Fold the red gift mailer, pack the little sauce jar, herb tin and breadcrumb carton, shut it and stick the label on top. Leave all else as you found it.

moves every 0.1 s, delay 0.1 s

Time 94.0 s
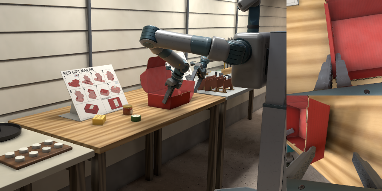C512 R587611855459572444542570558093e699539894 L535620781465590526559500581009e511515709

R459501442500500500500e448498504
R461503444501500500495
R464502449505500500500
R470502454510500499500
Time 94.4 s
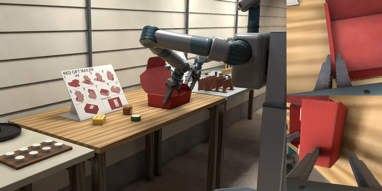C512 R575611837459572444542570558075e683539895 L535620780465590526559500581009e511515709

R480503466518501497500
R490504479525501494490
R496506490531503493500
R500508497533504492493
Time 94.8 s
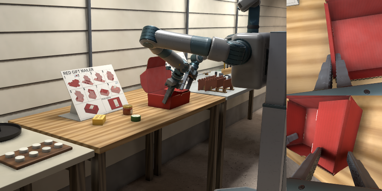C512 R568613826462583459545555570065e666531894 L535620780465590526559500581009e511515709

R501510500534505494500
R501511503533506496492
R502512505530507498500e440488476
R503513506527507501488
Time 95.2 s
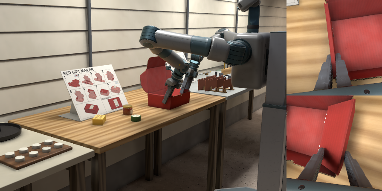C512 R569616826466594494551524582050e647521889 L535620780465590526559500581008e511515709

R504512507523506503500
R506511507519505505490
R506508508514504503486
R507507509509503500490
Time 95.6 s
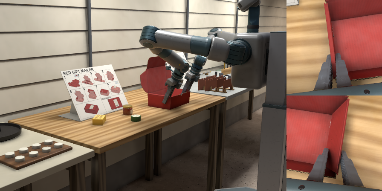C512 R570620828463591519556505582027e633520882 L535620781465590526559500581009e511515709

R506506508505502498474
R505504506
hold
hold
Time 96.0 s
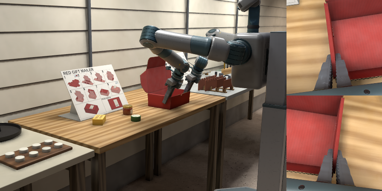C512 R571621830464590526558500581008e629522880 L535620781465590525558500581008e511515709

R502501501
R502500501
hold
hold
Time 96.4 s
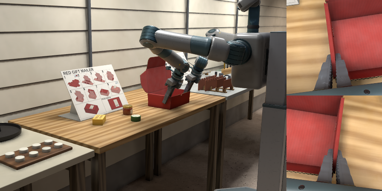C512 R571621830464590526558500581008e629522880 L535620781465590526559500581008e511515710

hold
L500500499500500500520
hold
hold
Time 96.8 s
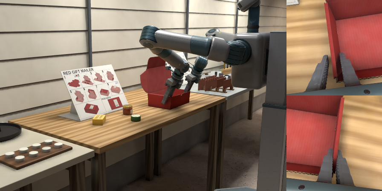C512 R571621830464590526558500581008e629522880 L535621780465590525558500581029e511515709

hold
L501493499
L501473499
L501453501
L503440507500500499500e510452490
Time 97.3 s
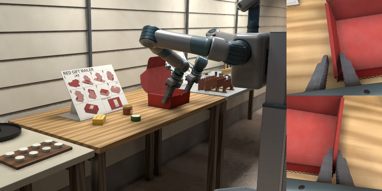C512 R571621830464590526558500581008e629522880 L535619780465590526559500581029e511514709

L507443517499500496500e513452499
L515460534498501492500
L521478550497501488495
L525492561496501486500
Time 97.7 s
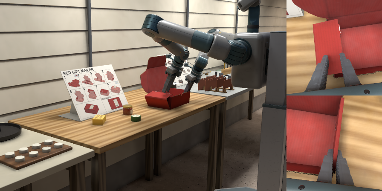C512 R571621830464590526558500581008e629522880 L536603783467591525559499581028e514499708

L526497565496501485493
L527498566496502485500e513512551
L527498565497502485493e515516552
L527498565497502485500
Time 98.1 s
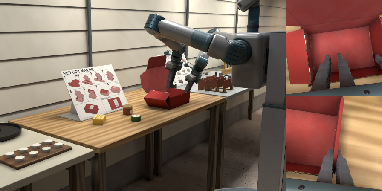C512 R571621831464590526558500581008e629522880 L544600805483596520559493581016e518500723

L527498565497501485491
L527498565497501485500
L526502561497501486500
L521514548498501489500
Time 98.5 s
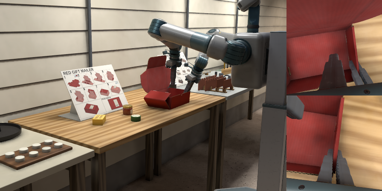C512 R571621831464590526558500581008e629522880 L552599826500599516558487580000e523507739

L514525533499501493500
L507530516
L503528506
L501523501
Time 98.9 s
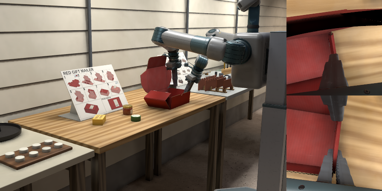C512 R571621831464590526558500581008e629522880 L557605839510599513558483580000e528517751

L500518499
L500516499
hold
hold
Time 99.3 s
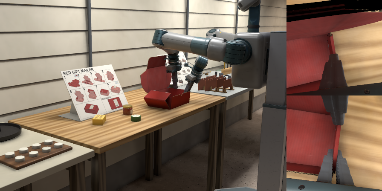C512 R571621831464590526558500581008e629522880 L557609840510598514558482580000e528520751

R500499499500500500509
hold
hold
hold
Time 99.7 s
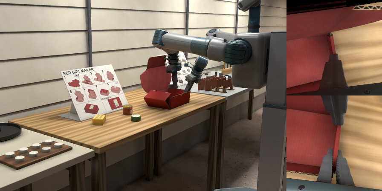C512 R571621831464590526558500581009e629522881 L557609840511598515558482580000e528520751

hold
R500499499500500500513
hold
hold
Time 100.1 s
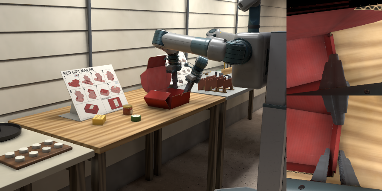C512 R571621830464590526558500581022e629522880 L557609840511598515558482580000e528520751

hold
hold
hold
hold
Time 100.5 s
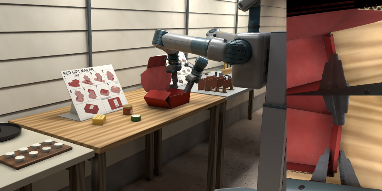C512 R571621830464590526558500581022e629522880 L558609840511598515558482580000e528520751

hold
R499499501
hold
hold
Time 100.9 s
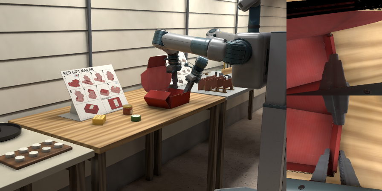C512 R571621830464590526558500581022e629522880 L558609840511598515558482580000e528521751

hold
L499505497
L499498497e501495500
R500500500 L499499497
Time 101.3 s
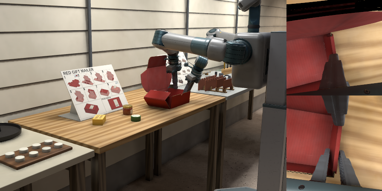C512 R571621830464590526558500581022e629522880 L557609840511598515558482580000e528520751

L500504498
L500509498
L500514497500500500500
L500515497
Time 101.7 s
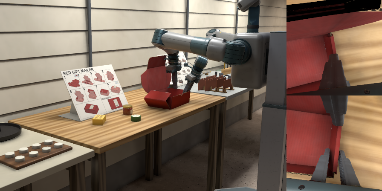C512 R571621831464590526558500581022e629522880 L557609840510598515558482580000e528519751

hold
hold
hold
hold
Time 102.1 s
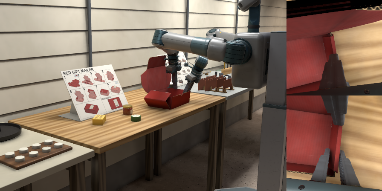C512 R571620830464590526558500581022e629522880 L557609840511598516557481580000e528520751

hold
hold
hold
hold
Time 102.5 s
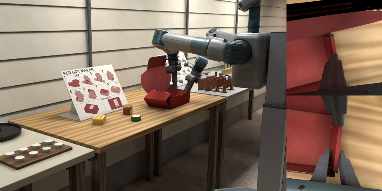C512 R571621830464590526558500581022e629522880 L557609840511598516557481580000e528520751

hold
hold
R498499503500499500500 L500500497
R497499506500497500478 L501490498
L501487498
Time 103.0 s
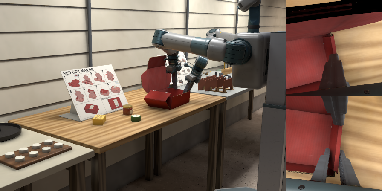C512 R571621831464590526558500582022e629522880 L557609840511598515558481580000e528520751

R499499504500498500500
hold
hold
hold
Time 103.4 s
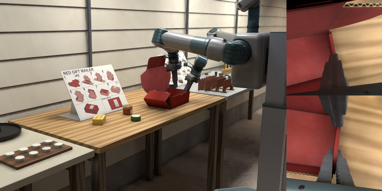C512 R570621832464590524556500583008e631521881 L557606840510598514558482580000e528518751

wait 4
R501500497 L500499497
hold
R501500496
hold
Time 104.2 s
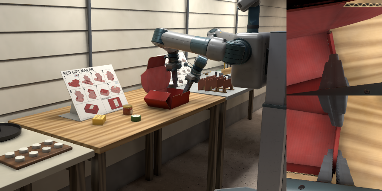C512 R570621832464590525556500583008e631521881 L557606840510598514558483580000e528518751

hold
hold
R500500499500500500509 L497504501500498500500
L494509502500497500500
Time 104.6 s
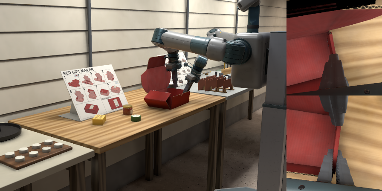C512 R570621832464590525556500583008e631521881 L557606840510598514558482580000e528518751

L494514501500497500500
L495517498
L497518496
L497521495
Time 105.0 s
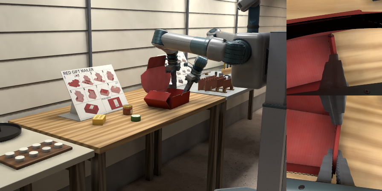C512 R570621832464590525556500583009e631521881 L556609840510598514556482581000e528520751

L496522495
hold
L497521495
hold
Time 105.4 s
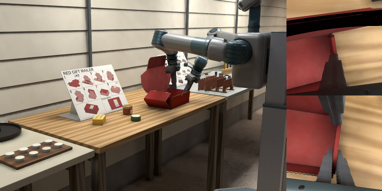C512 R570621832463590525556500583009e630521881 L556609840511598516555480581000e527521750

hold
hold
L497525495
L496529494
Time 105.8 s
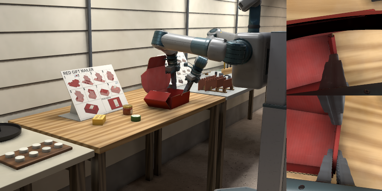C512 R570621832464590525556500583009e630521881 L556609840511598517555480581000e527521750

L496529494
L496529494
hold
R500499500500500500509
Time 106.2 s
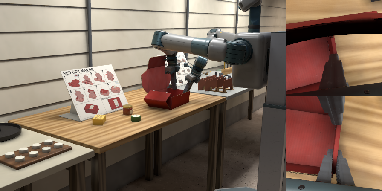C512 R570621832464590525556500583009e630522881 L556610840512598517556479580000e526522749

hold
hold
hold
hold
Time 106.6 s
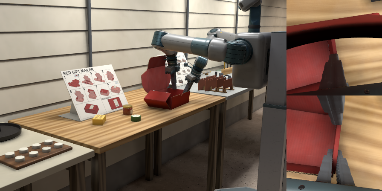C512 R570621832464590525556500583009e630522881 L556610840512598518555479581000e526522749

R500499500499500500512 L498511497e506498508
L500495499
L500482495
L500472490
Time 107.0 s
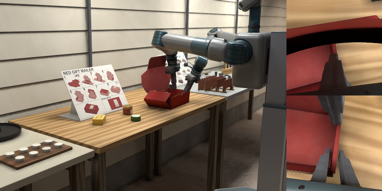C512 R570621832464590524556500583021e631521881 L556610840512598516555480581000e527521750

L502472488
L502481490
hold
hold
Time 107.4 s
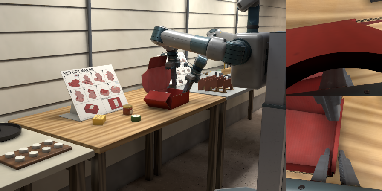C512 R570620832464590524556500583021e631521881 L555602838510598515555482581000e527515748

hold
hold
hold
R501499498501500500478 L492491474
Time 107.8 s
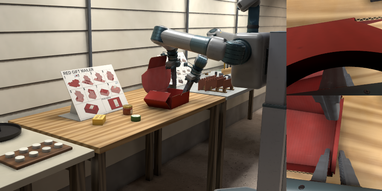C512 R570621832464590524556500583021e631521881 L555602838510598514555483581000e527514748

L482484451500500500510
L472479430501500499506e467482431
L469480422503500498508
L469485421506500495500
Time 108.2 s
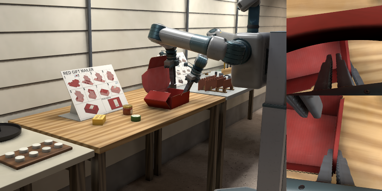C512 R570621832464590524556500583009e631521881 L552599830510598514555483581010e521511737

L469490423509500493512
L468495424512499491500e474519390
L467498424514499490512e482527384
L467499424514499490500e492530384
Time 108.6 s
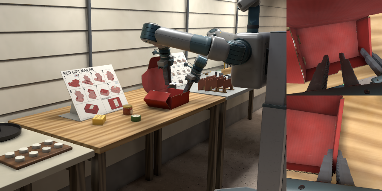C512 R570621832464590524556500583009e631521881 L542595805514597522554474580026e511511705

L467501425515500489525e502537385
L469509429518500487500e512546390
L472521435520500486518e520551397
L479540451520500486500
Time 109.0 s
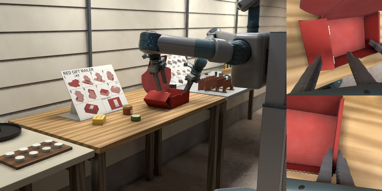C512 R570620832464590524556500583009e631521881 L530595778527588540549452573063e510522667

L488552469518500488489
L501543494
L512523514
L523507532e490504526
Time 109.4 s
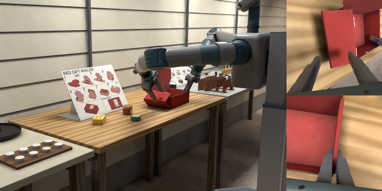C512 R570620831464590525556500583009e631521881 L525609766538573556540432561070e516539647

L530503542500500501496e486499539
L533503545499500504500e484490548
R501500500e499501499 L532503542496500509504e485482552
Re499499500 L525503530491499516500
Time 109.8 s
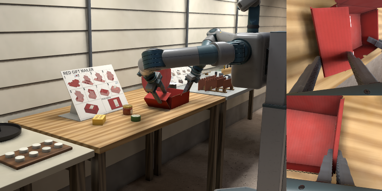C512 R570621832464590525556500583009e631521881 L533611777538573557541431560066e512539657

L517503518486498522497
L510505508484497526500
L505507503483496528489
L501509499484495529500
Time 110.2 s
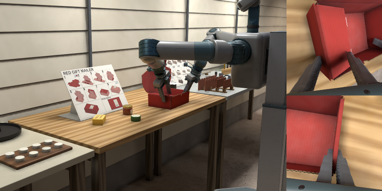C512 R570621832464590524555500583009e631521881 L539613785521585547552449569065e508527674

L498510498485494529491
L496512496488493528500
L496513495491493525488
L495513493495494522500
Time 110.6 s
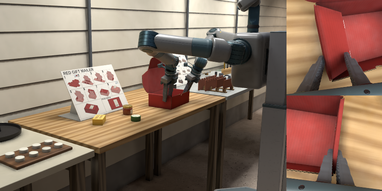C512 R570621832464590525555500583009e630521881 L539616785490594532559480578050e508520694

L496512492498495519487
L495509490499496514500
L496507491498497509474
L496504493
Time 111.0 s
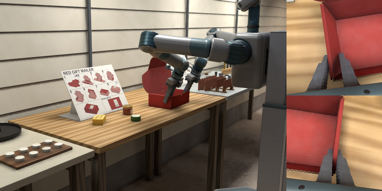C512 R570621832464590525556500583009e630521881 L537620782467591527557496582025e509522706

hold
hold
hold
L500502498
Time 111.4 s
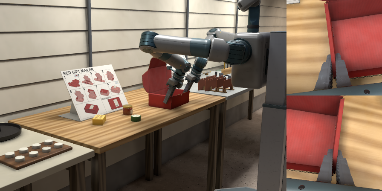C512 R570621832464590525556500583009e630521881 L536620781464590524556500583008e510522709

L500501498
hold
hold
R500500499500500500519
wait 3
